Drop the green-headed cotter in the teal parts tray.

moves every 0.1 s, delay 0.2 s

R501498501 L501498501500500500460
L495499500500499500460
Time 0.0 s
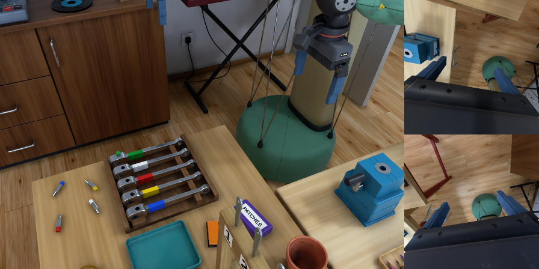C545 R468618499500600500460500592110e452585622 L566622414500600500460500592110e692581422

R500499502 L485501499499499501460
L473504498498498502460
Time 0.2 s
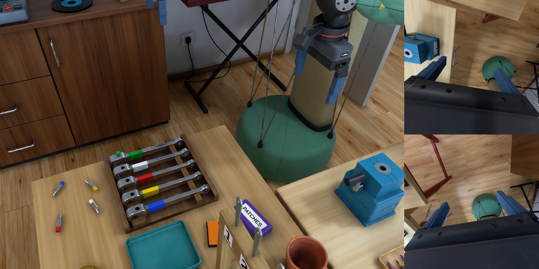C545 R468618499500600500460500592110e452585622 L566622413500600500460500592102e692581422

L464505496498497503460
L466504495498497503500
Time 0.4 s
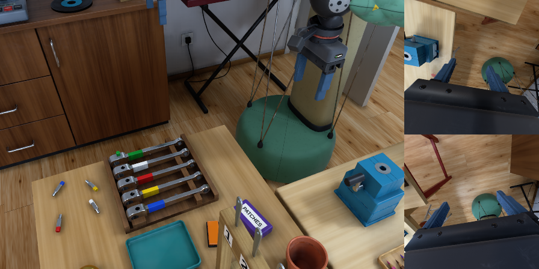C545 R468618499500600500460500592110e452585622 L562623413499600499459500591060e689579419

L477502497499498503500
L485501498499498502500e483485489
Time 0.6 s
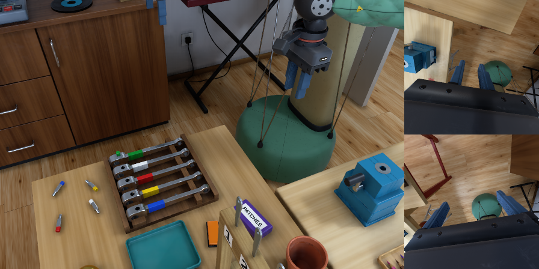C545 R468618499500600500460500592110e452585622 L552625411497600497456501590030e680567411

L487501499499498502500e482501493
R501498501 L486501499499499502500e483520498
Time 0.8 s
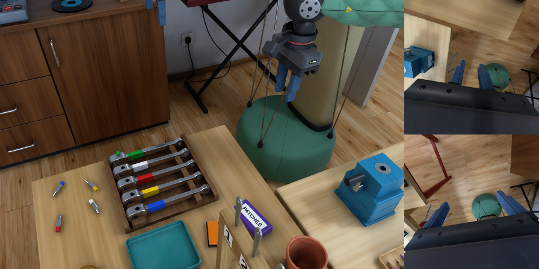C545 R468618499500600500460500592110e452585622 L549625411496600497455501589030e679564410

L485501498499499502500e484539503
L483501498499499502500e481546505
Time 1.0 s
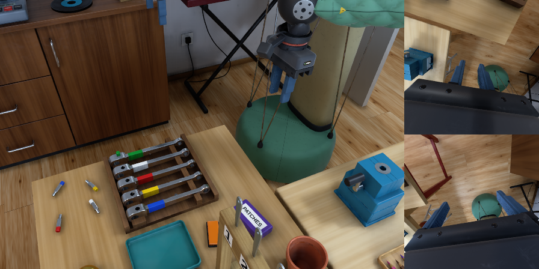C545 R468618499500600500460500592110e452585622 L545626410495600496454501589030e674565408

L477504498499498502500e474549505
R501498502 L469504496498497503500
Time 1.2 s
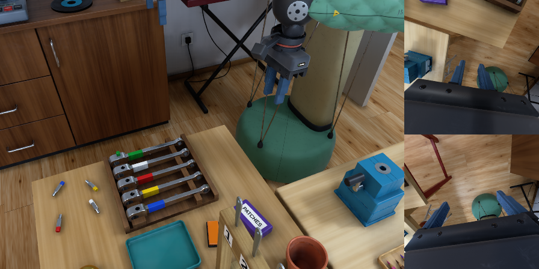C545 R468618499500600500460500592110e452585622 L541627409494600496453501588030e671573409

R501498502 L464505496498497503500
L457506495498496503500
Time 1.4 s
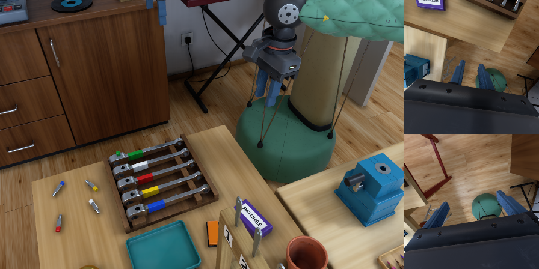C545 R468618499500600500460500592110e452585622 L535628408492600494451501587030e665582410

L451508494497496504500
L448509493497496504500
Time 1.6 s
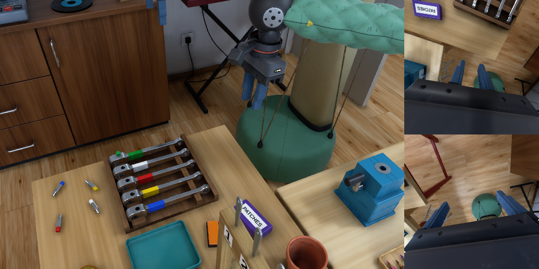C545 R468618499500600500460500592110e452585622 L526630407491599493449501586030e656590411

L449508493497495504500
L448508493496495505500
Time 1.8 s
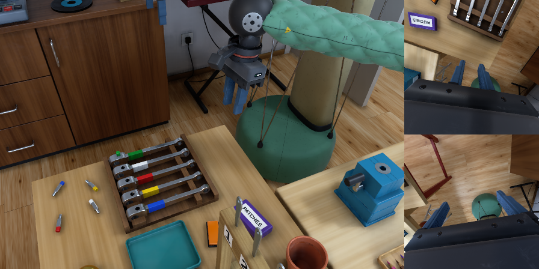C545 R468618499500600500460500592110e452585622 L514632405488599491446501584030e645599412

L447508492496495505500
L447509492497495505500
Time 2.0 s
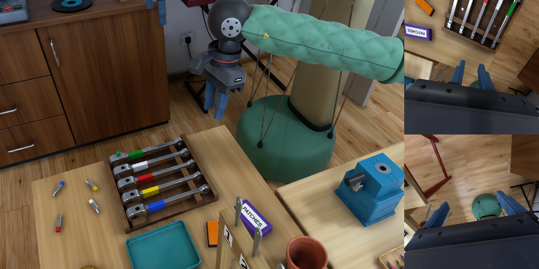C545 R468618499500600500460500592110e452585622 L503634404486598488443502582030e635604414

L448509492497495505500
L448509492497495504500
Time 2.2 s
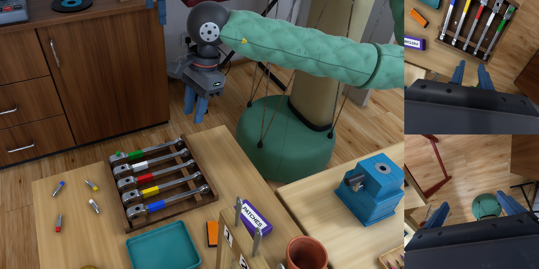C545 R468618499500600500460500592110e452585622 L494636402484598486441502581030e629607415

L449508492497495504500
L449509492496496505500
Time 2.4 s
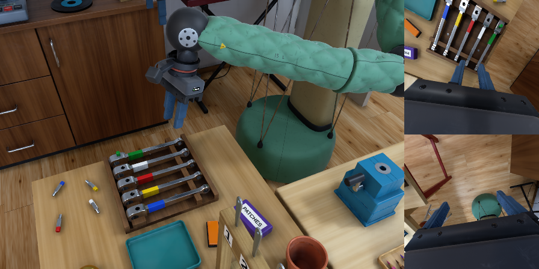C545 R468618499500600500460500592110e452585622 L482638400481597484438501579030e619611418

L450509492496496505500
L459507494497496504500
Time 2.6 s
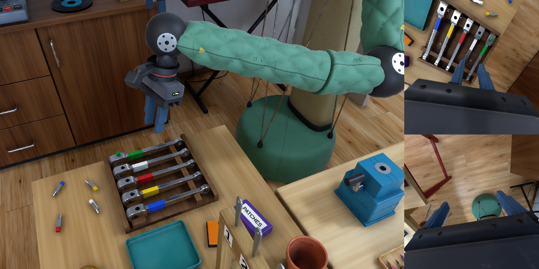C545 R468618499500600500460500592110e452585622 L471640398480596482436501576030e608613421

L470505496498497503500
L480503497499498502500
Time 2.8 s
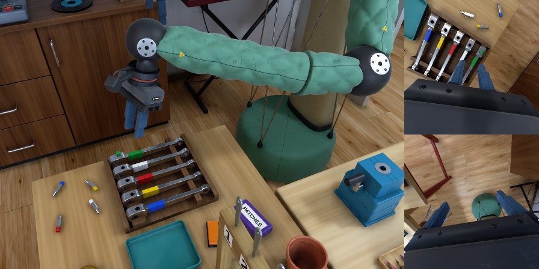C545 R468618499500600500460500592110e452585622 L460642397477595479433501575030e598614424

L489501497499498502500
L495500499
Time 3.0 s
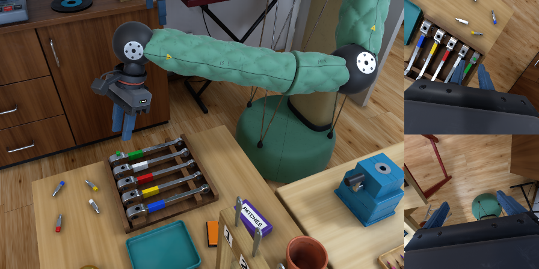C545 R468618499500600500460500592110e452584622 L454644396476594477432500573030e592615426

L498499500
hold
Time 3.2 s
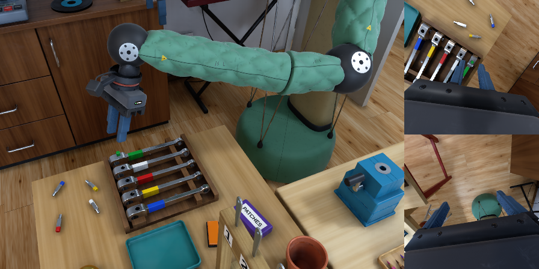C545 R468618499500600500460500592110e452584622 L452644395476594477431500572030e589615427

L500499501
hold
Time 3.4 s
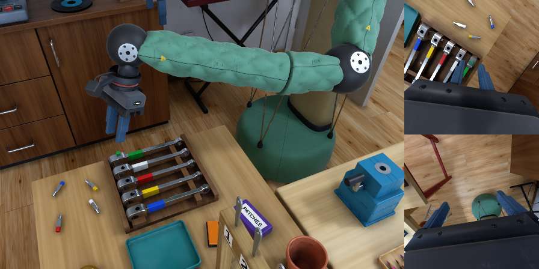C545 R468618499500600500460500592110e452584622 L451644395475594477431500572030e589615427

hold
hold
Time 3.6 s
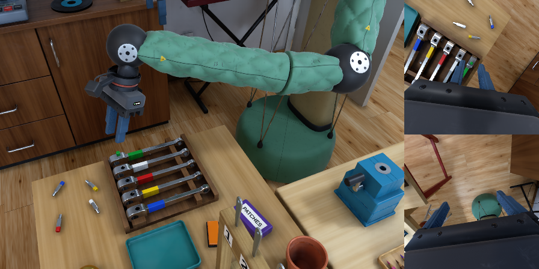C545 R468618499500600500460500592110e452584622 L451644395475594477431500572030e588615427

hold
L502497501
L502496502
L502496502
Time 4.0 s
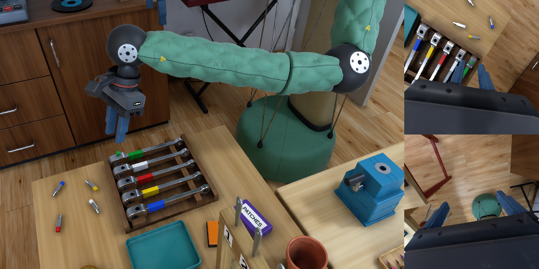C545 R468618499500600500460500592110e452585622 L452644395475594477431500572030e589615427

hold
hold
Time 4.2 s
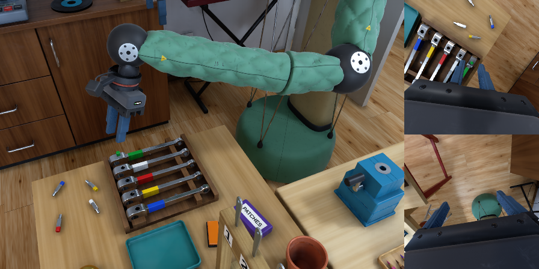C545 R468618499500600500460500592110e452585622 L452644395475594477431500572030e589615427

L500499501
L499506501
L498514501
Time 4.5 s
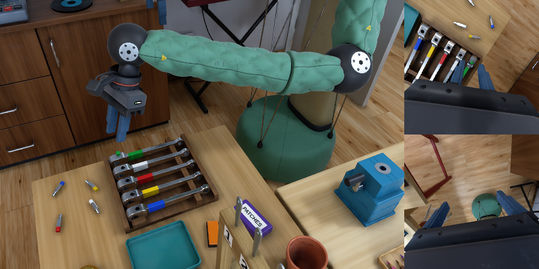C545 R468618499500600500460500592110e452585622 L452644395475594477431500572030e589615427

L497521501
L497524501
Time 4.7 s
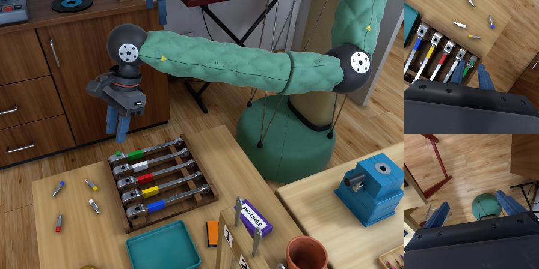C545 R468618499500600500460500592110e452585622 L451646395475594477431500572030e589616428

L498522502
L499517502
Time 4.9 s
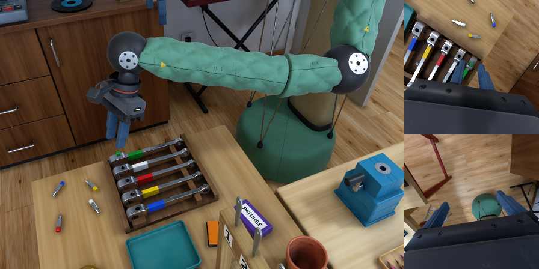C545 R468618499500600500460500592110e452585622 L451651395475594477431500572030e588618429

L500511501
L501506501
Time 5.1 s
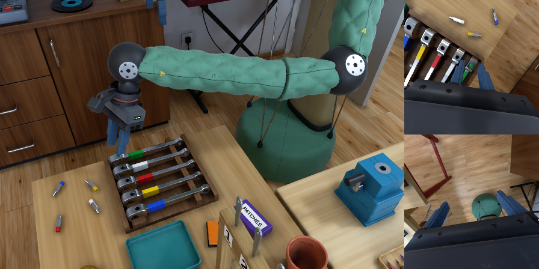C545 R468618499500600500460500592110e452585622 L450656395475594477431500572030e588619430

L501503501
hold
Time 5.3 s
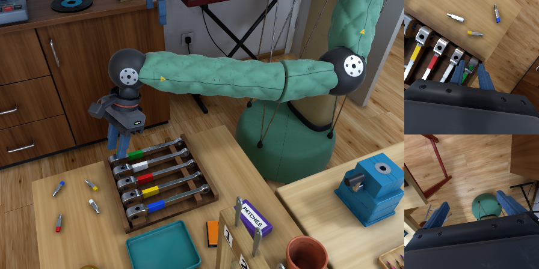C545 R468618499500600500460500592110e452584622 L450659395475594477431500572030e588620431

hold
hold
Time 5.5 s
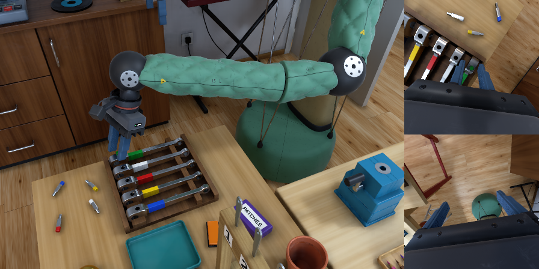C545 R468618499500600500460500592110e452584622 L450659395475594477431500572030e588620431

L501498501499500500470
hold
hold
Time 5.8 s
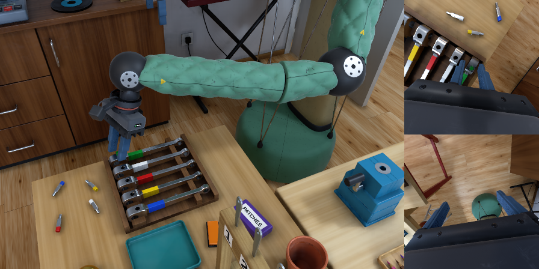C545 R468618499500600500460500592110e452585622 L450660395475594476431500572030e588620431

hold
hold
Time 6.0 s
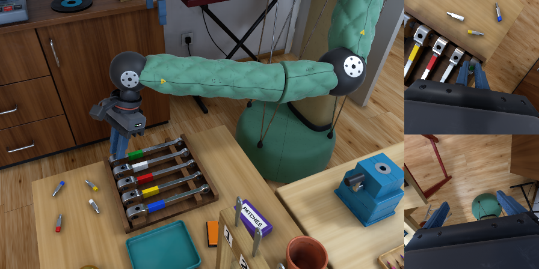C545 R468618499500600500460500592110e452585622 L450660395475594476431501572008e588620431

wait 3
L500494501
L500489501
L501484501
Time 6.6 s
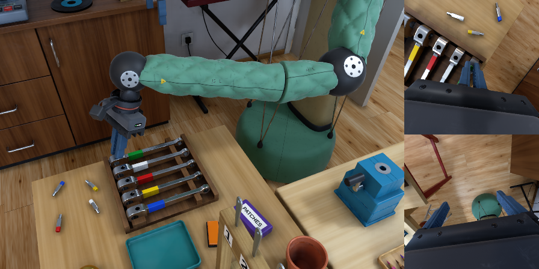C545 R468618499500600500460500592110e452585622 L450660395475594476431501572008e588620431

L501481501e492492497
L501477500
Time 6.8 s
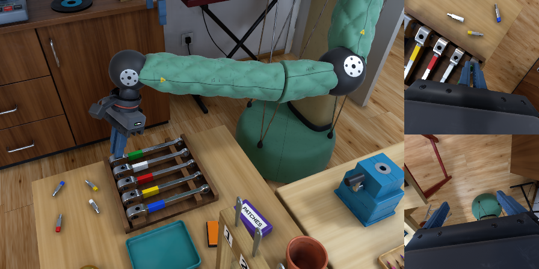C545 R468618499500600500460500592110e452585622 L450658395475594476431501572008e588619431

L503474497
L508476488500499501500
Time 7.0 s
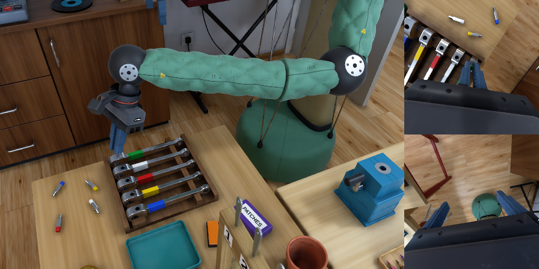C545 R468618499500600500460500592110e452584622 L450653395475594476431501572008e588617429

L514479477498498502500
L519484465496496503500
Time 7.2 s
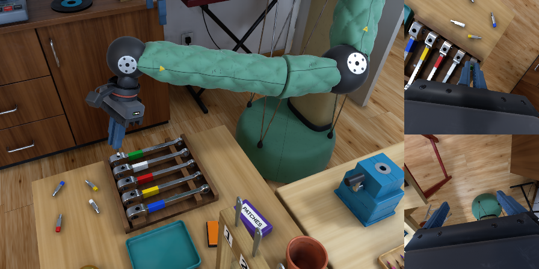C545 R468618499500600500460500592110e452584622 L450649394475594476431501572008e588616428

L522488459495495504500
L524492456495495505500
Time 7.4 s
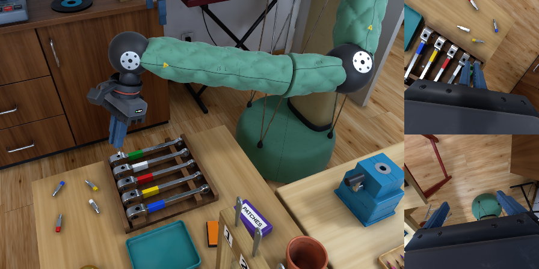C545 R468618499500600500460500592110e452584622 L454644388474593474430501571008e593614425

L523495457495495505500
L524498456495495504500
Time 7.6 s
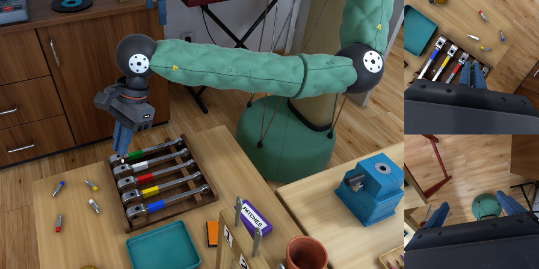C545 R468618499500600500460500592110e452584622 L459643378472591469427501568008e598612422

L524502457495495504500e512495494
L524504456495495504500e511495495
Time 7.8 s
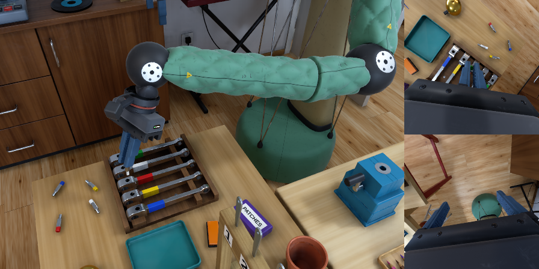C545 R468618499500600500460500592110e452584622 L464642368470589465424500565008e602612421

L524508458495495504500e509498497
L522512460495495504500
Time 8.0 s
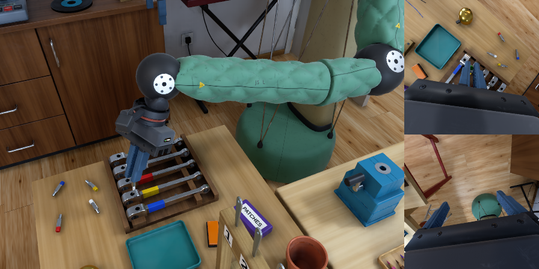C545 R468618499500600500460500592110e452584622 L469643358469587461422500562008e607610419

L521516462495495504500
L518520469
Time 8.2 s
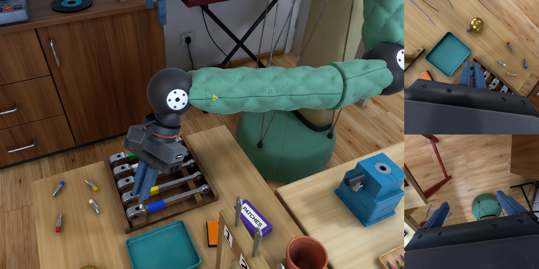C545 R468618499500600500460500592110e452585622 L474646349468585457420500560008e610610418

L514521478
L509519487
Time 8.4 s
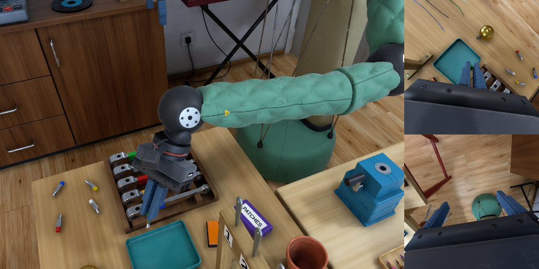C545 R468618499500600500460500592110e452584622 L478650341468582454418500557008e612610418

L505517494
L502512498
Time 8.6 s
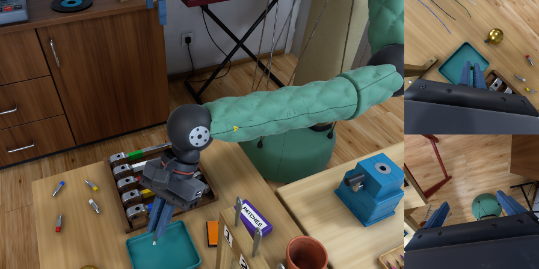C545 R468618499500600500460500592110e452584622 L481655336468582453418500557008e613611419

L502507500
hold
